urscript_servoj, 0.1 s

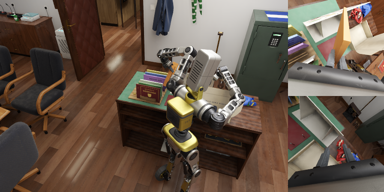R joints 87 -11 -70 62 -115 69 150, 531 212 1131, 39 51 -77, 88 4 47, 42. L joints 134 11 91 111 -111 -94 63, 256 499 1145, 45 -26 -86, -7 -97 25, 10. Torso joints 466. Base. Camera -799 -767 2170, 39 67 -63, 85 -52 -2
servoj([1.5172, -0.1877, -1.2130, 1.0854, -2.0072, 1.2040, 2.6264]) # right
rq_move(158) # right
servoj([2.3406, 0.1892, 1.5832, 1.9384, -1.9447, -1.6341, 1.0924]) # left
rq_move(232) # left
set_torso([0.466])
set_base([0.000, 0.000, 0.0000])

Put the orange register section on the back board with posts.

servoj([1.5170, -0.1872, -1.2132, 1.0871, -2.0078, 1.2043, 2.6277]) # right
servoj([2.3606, 0.2948, 1.6033, 2.0264, -1.8992, -1.6512, 1.0932]) # left
rq_move(255) # left
set_base([0.000, 0.000, 0.0002])
